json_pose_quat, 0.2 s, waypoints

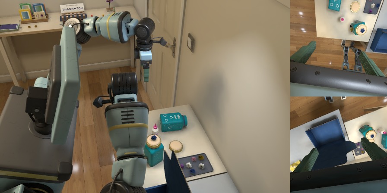R 362 -46 477, 0 0 -100, 0 100 0, 110. L 467 331 458, 0 0 -100, 0 -100 0, 110. Base. Camera 347 -622 1139, 10 75 -65, 99 -12 1
{"right": {"position": [0.362, -0.046, 0.477], "rotation": [0.000, 0.000, -1.000, 0.000], "gripper": 0.110}, "left": {"position": [0.467, 0.331, 0.458], "rotation": [0.000, 1.000, 0.000, 0.001], "gripper": 0.110}, "base": [0.000, 0.000, 0.000]}

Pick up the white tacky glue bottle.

{"left": {"position": [0.467, 0.331, 0.453], "rotation": [0.005, 1.000, 0.015, 0.007]}}
